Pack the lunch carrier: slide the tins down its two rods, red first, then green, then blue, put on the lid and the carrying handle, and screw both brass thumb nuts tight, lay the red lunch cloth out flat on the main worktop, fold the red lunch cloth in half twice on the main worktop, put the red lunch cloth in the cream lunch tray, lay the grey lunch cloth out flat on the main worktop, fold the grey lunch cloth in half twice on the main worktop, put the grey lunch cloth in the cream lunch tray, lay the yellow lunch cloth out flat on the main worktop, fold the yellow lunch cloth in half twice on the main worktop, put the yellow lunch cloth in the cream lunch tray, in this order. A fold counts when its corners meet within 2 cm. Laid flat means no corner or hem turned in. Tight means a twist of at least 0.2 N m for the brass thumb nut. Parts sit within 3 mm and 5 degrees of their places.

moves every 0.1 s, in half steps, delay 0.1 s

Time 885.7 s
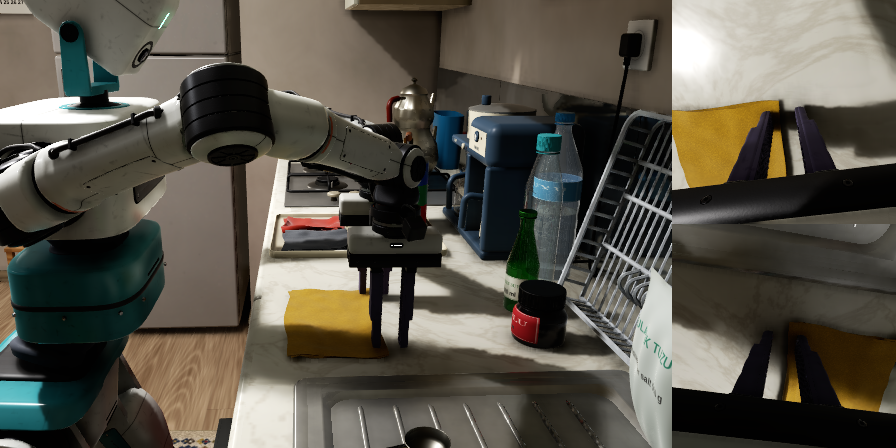C518 R520616453499600499400499494029e474526400 L517617503499600500600501506028e474546564

L503502500
hold
hold
R500488500500498500500 L497488500500498500500
R499476502 L497476500500496500500
R499466502500496500500 L496464499500496500500
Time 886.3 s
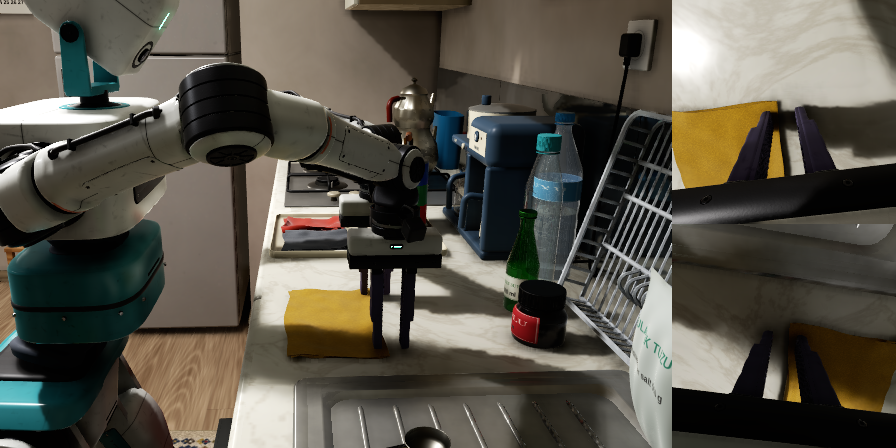C518 R521616453500600500400500494029e473525399 L518616503500600500600500506028e474546564

R499460502502492501500 L493460499500494500500
R499462502502486501500 L490462500500484500500
R497468503500478500503 L487468497498476499503
R497472503500472500500 L480472496498472499500
R499474504500470500500 L475472495500472500500
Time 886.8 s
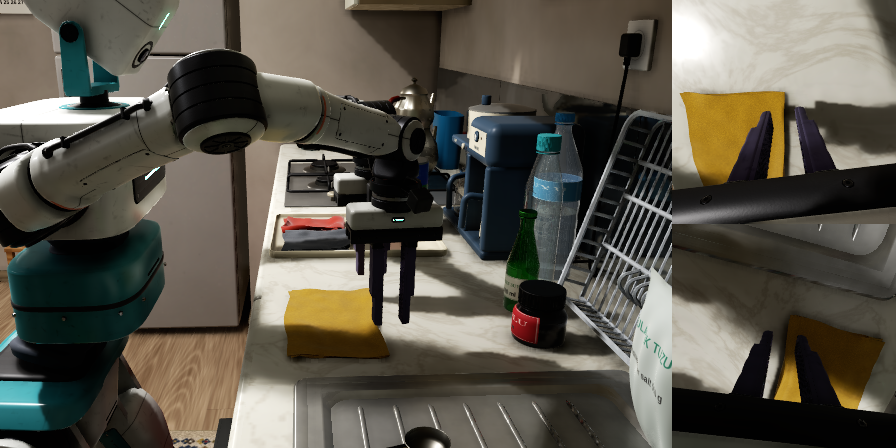C518 R520606453500600500402500482029e472522398 L515606502500600500598500518028e473541565

R499474507500470500500 L471474494500470500500
R497476507499470502500 L468478492500470500505
R498478509500470503500 L465478492500470500500
R499482507502470501503 L465480492500470500500e493480505
R500486510500470500500 L466484491500470500500e492476504
